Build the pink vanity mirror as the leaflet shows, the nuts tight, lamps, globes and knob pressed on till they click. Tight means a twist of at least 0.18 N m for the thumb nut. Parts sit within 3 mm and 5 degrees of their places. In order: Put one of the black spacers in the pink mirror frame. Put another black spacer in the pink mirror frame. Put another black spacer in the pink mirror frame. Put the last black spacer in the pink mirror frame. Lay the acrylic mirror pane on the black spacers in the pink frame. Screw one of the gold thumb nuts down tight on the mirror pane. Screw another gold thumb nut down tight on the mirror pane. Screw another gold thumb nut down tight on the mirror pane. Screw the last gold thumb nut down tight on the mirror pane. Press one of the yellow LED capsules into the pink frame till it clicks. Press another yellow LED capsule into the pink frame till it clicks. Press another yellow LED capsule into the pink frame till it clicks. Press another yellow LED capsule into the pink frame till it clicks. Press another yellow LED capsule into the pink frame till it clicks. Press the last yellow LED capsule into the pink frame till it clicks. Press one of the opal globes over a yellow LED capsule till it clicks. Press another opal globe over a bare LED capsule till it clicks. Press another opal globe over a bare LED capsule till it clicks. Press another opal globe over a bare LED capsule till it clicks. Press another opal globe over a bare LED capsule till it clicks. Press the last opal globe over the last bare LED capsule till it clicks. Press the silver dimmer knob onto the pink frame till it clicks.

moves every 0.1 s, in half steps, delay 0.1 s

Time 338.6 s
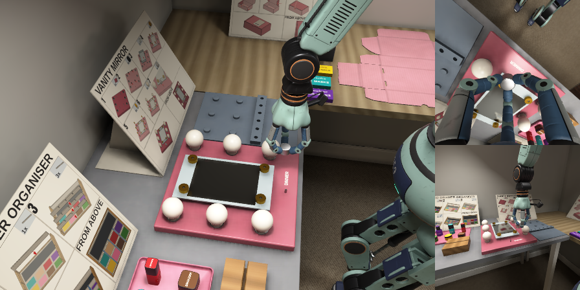C543 R542681438500600501500501400021t500482646i516510646m484510645e588545436

R501554432497478501500
R501548460498482499500
R500536483498486499500
R499518496t500524486i472482479m527483480
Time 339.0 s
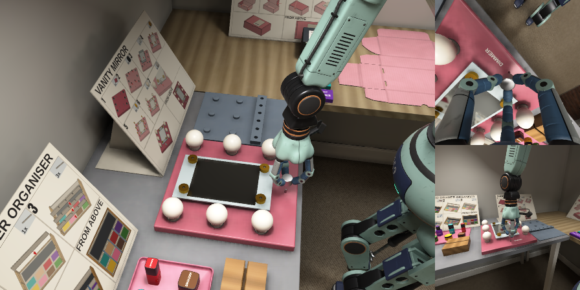C543 R543691424500600501516501401021t500482646i516510646m484510645e580551429

Rt500519491i478485486m521486487
hold
hold
Rt500519490m522487486
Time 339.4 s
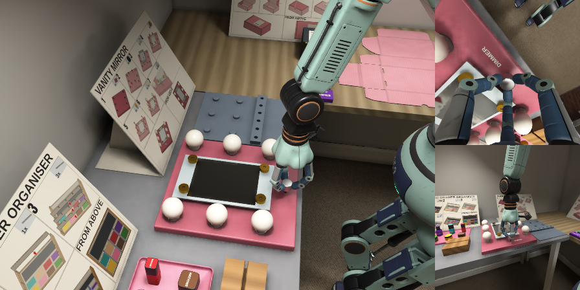C543 R543694423500600500519500402021t500481646i516509646m484510646e578552429

R501502503
R503506503
R501510503
R499510502
